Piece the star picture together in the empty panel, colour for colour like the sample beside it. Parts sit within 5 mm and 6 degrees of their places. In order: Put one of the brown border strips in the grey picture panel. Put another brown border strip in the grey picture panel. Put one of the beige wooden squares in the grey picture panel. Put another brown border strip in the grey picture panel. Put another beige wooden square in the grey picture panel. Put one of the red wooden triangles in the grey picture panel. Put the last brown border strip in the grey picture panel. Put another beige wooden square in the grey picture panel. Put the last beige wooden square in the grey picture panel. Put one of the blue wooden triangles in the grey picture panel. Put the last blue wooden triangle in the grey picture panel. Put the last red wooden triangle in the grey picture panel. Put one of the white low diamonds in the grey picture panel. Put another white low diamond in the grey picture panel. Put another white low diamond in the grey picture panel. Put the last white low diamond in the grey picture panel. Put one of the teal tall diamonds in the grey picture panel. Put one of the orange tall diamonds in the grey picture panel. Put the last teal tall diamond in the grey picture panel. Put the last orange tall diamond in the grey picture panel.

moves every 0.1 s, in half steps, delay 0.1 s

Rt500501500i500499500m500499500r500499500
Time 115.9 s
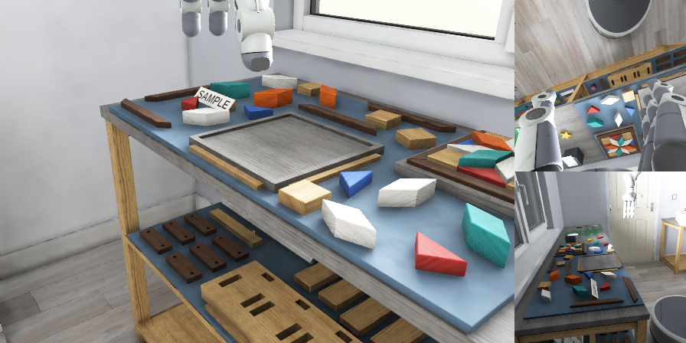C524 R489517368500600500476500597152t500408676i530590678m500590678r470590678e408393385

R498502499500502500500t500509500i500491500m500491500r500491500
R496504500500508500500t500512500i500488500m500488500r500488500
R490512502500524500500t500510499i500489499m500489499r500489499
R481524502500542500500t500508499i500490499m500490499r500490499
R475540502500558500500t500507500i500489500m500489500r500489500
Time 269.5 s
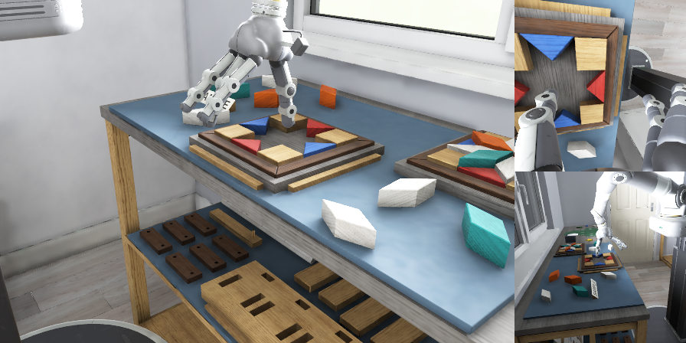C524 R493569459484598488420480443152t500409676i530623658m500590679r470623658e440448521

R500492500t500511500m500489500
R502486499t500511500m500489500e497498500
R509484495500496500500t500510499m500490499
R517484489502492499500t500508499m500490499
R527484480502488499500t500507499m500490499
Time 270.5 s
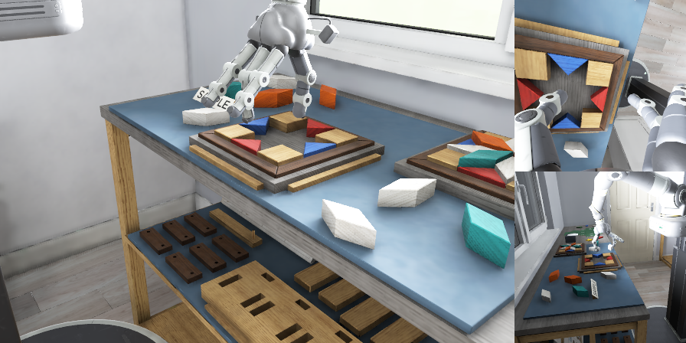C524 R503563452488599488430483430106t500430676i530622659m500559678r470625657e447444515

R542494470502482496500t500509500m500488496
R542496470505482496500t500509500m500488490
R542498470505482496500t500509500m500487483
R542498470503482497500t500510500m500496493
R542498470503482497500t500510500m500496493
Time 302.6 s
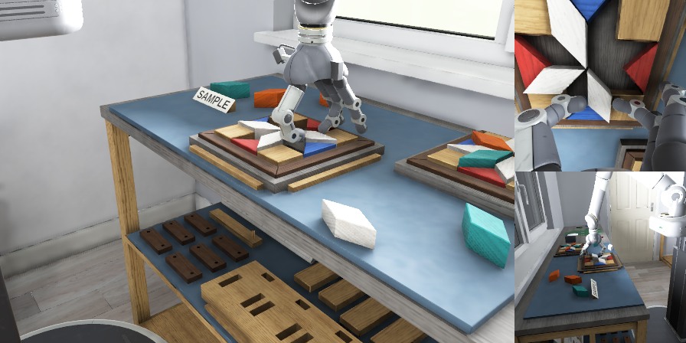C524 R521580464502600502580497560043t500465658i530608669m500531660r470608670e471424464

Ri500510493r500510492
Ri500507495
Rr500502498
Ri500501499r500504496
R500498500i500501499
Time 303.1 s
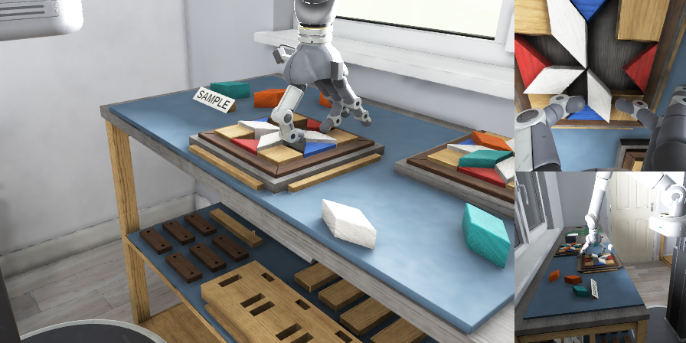C524 R521580464502600502580497560048t500463658i530623659m500534660r470621660e471424464

R500490500i500502498
R499478496r500505496
R501466476500504500500
R504460449498510501500i500503497r500503497
R509460414500516503500
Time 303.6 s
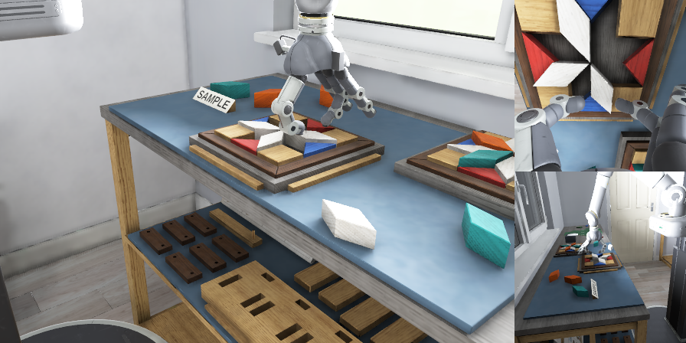C524 R521574461502600502581497559048t500463658i530623659m500534660r470625657e469421463

R510464387501520502500
R510472372500524500500
R510478369498524501500
R510486372498524501500
R511494373498524501500
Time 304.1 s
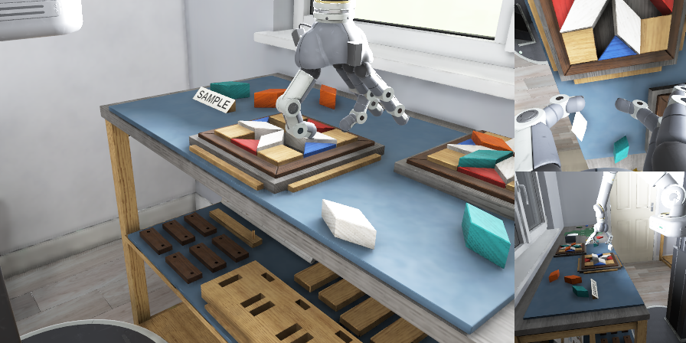C524 R524566429501600501591499541048t500463658i530622659m500534660r470625657e468417448

R511502373498524501500
R510506382498522501500e520526452
R507510403498520501500e518526462
R505510428500514500500e514522467
R504508458499508498500e509514479
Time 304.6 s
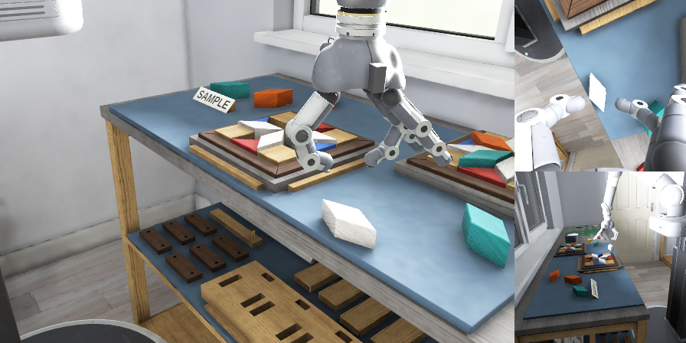C524 R526567398500600501598500521048t500463658i530622659m500534660r470625657e473422433

R502504480
R499502496
hold
R500500500
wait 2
R500506500
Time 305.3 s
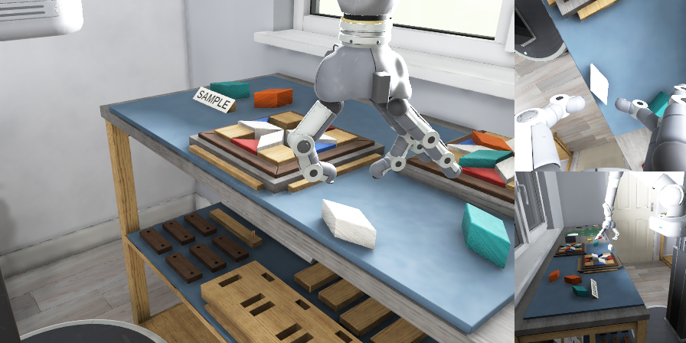C524 R527568394500600500598500519048t500463658i530622659m500534660r470625657e474424430

R500514500
R500528500
R503540500
R500546500
R500544500500500500500
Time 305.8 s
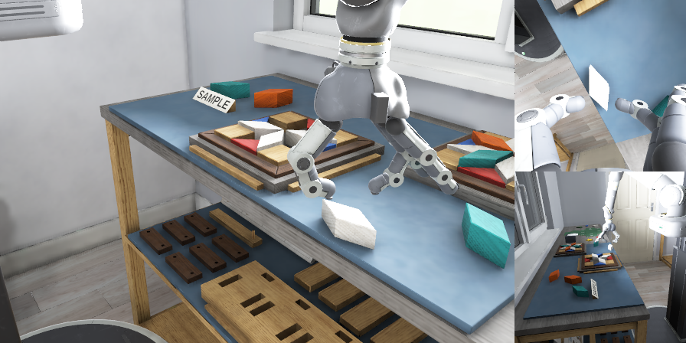C524 R527576394500600500598500519048t500463658i530622659m500534660r470625657e476428429

R498536501
R500526500
R500516500
R500506500
hold
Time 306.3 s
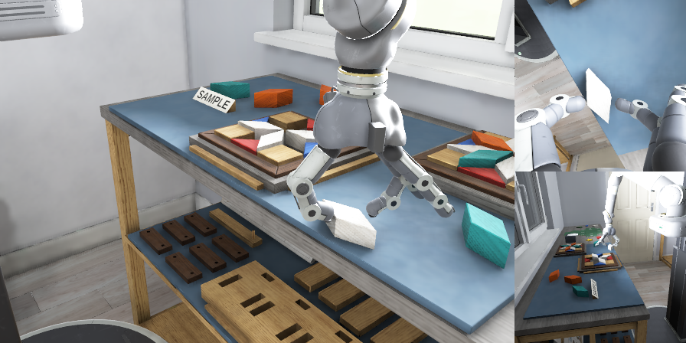C524 R527583394500600500598500519048t500463658i530622659m500534660r470625657e480434427

hold
Rt500504500i500502498m500496500
Rm500495500
Rm500495500
Rt500506500i500503497m500495500
Rt500506500m500495500
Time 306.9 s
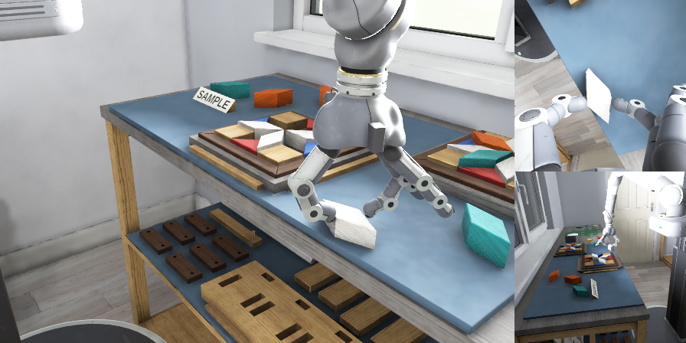C524 R527583394500600500598500519039t500467658i530621660m500530660r470625657e480434427

Rm500495500
Rt500499499m500498499r500499501
Rt500501499i500501499m500495498r500495505
R500500500i500498502r500493506
R500490500t500503499i500496503r500493506
R500474503i500496503r500493506
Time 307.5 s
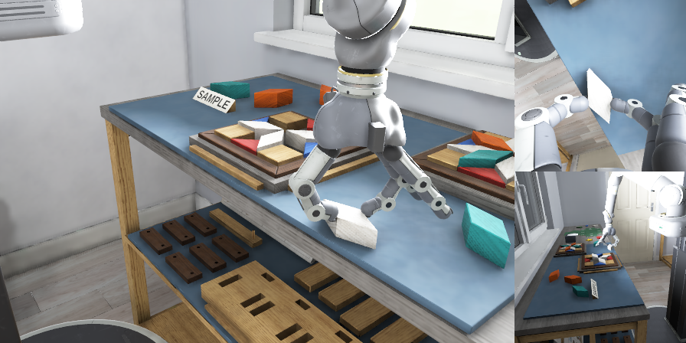C524 R527583394500600500598500519033t500470658i530619662m500526660r470620661e479433427

R499448511500492500500r500493505
R495426525500482500500t500503499i500495503m500496499r500496503
R492430559500462500500i500495503r500498502
R488448591500442503500i500495503r500497502
R486468614500428503500i500494504r500499501
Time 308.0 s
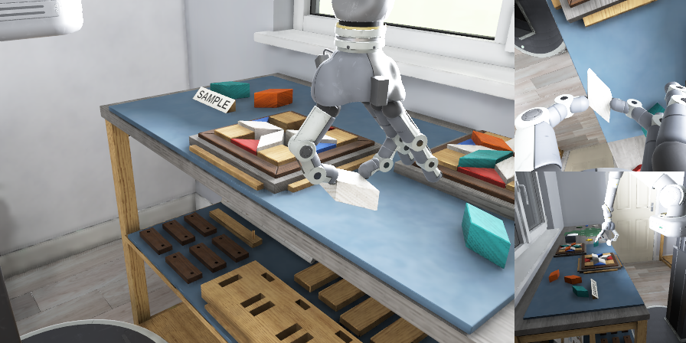C524 R526569400501600500594499534033t500470658i530612667m500526660r470614666e473422431

R485480622500420500500r500502499
R482486625500418500500
R482492625500420500500
R485498625501420502500
R485500625501420502500e492494543
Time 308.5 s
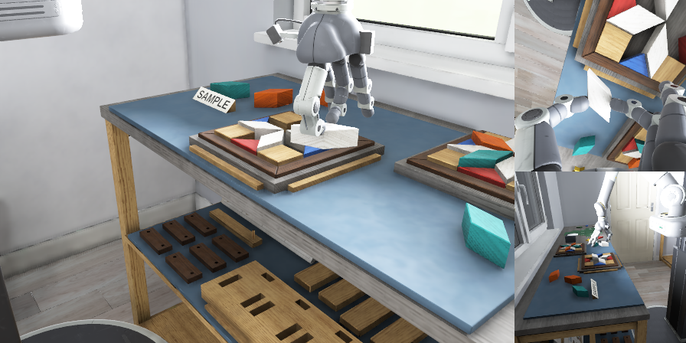C524 R521563433501600500546500589032t500470658i530606671m500526660r470611668e465413442

R484506623500420500500
R484510623500420500500
R484514618501424502500
R485516609501430502500
R488514591502442499500
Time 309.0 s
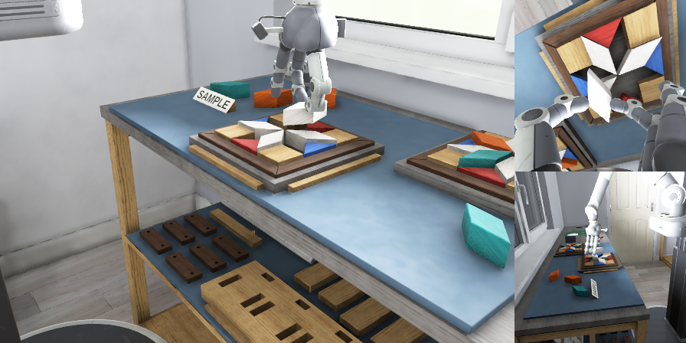C524 R517566470499600500465500594032t500470658i530606671m500526660r470611668e465414456

R491512567502456499500
R494508539502474499500
R499506517502490499500
R500504506
R500504500501500502500
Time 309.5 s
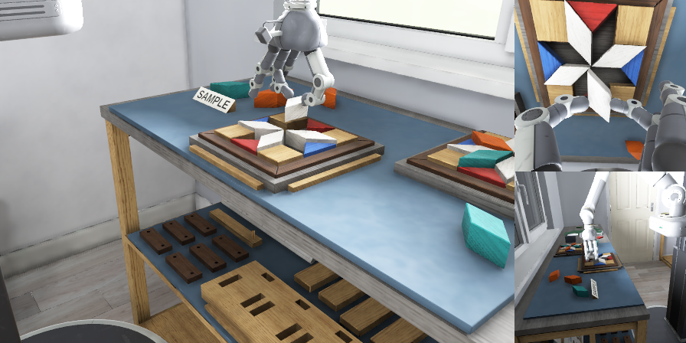C524 R515568483500600500439500579032t500470658i530606671m500526660r470611668e466416459

R500502500
R502500499500500500500
R500500500
hold
hold
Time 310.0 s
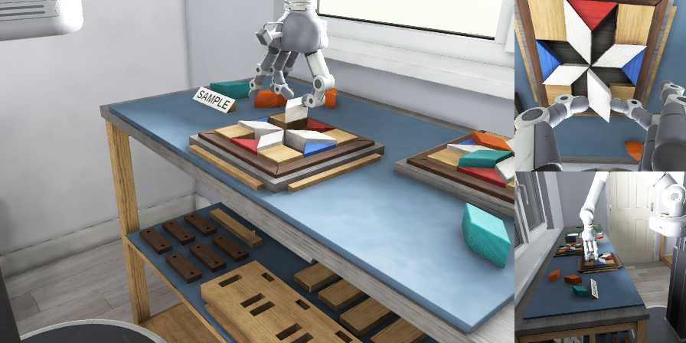C524 R515569483500600501439499579032t500470658i530606671m500526660r470611668e466417459

hold
R500508500501500502500
R500516500
R500522500501500502500
R501522502
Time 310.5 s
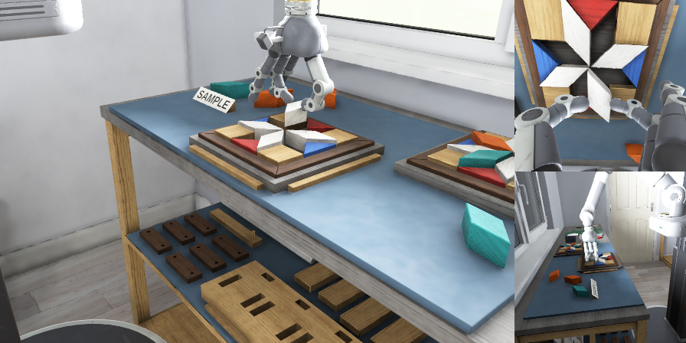C524 R515571483499600501439498579032t500470658i530606671m500526660r470611668e468418459

R500524500
R500524500
R500522500
R501520502
R501514502
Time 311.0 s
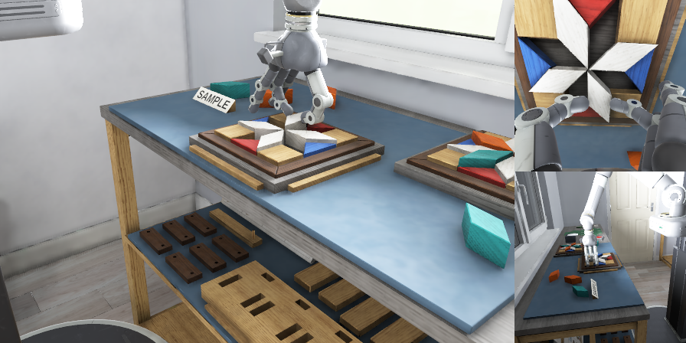C524 R515578483499600501439498579032t500470658i530606671m500526660r470611668e471423460

R501508502
R500504503
R500502503
R501502502
hold
hold
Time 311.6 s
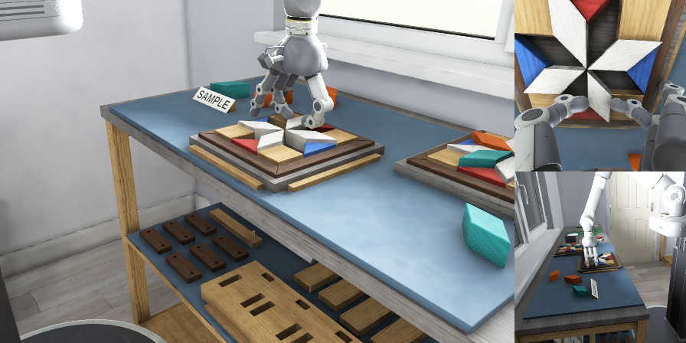C524 R515580484499600501439498579032t500470658i530606671m500526660r470611668e473425460

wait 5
Rt500501499m500498499r500501499
Rt500499500m500501500r500501500
Rt500498500m500502500
Rt500497500m500503500r500501499
Rt500495500m500504500r500500501
Rt500494500i500506496m500507500r500504497
Rt500496500i500512492r500508494
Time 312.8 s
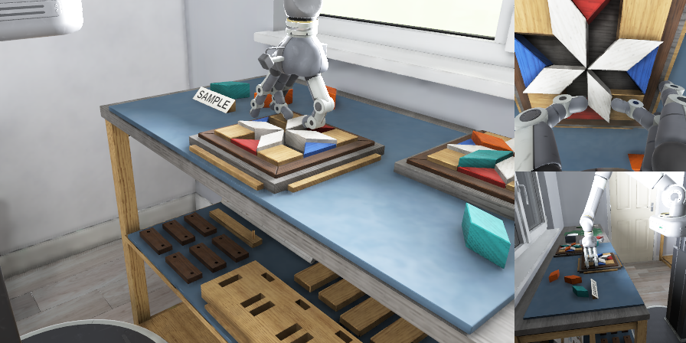C524 R515580484499600501439498579038t500467658i530606671m500529660r470612668e473425460

Ri500514490r500510492
Ri500511491
Ri500507494
Ri500505496r500505496
hold
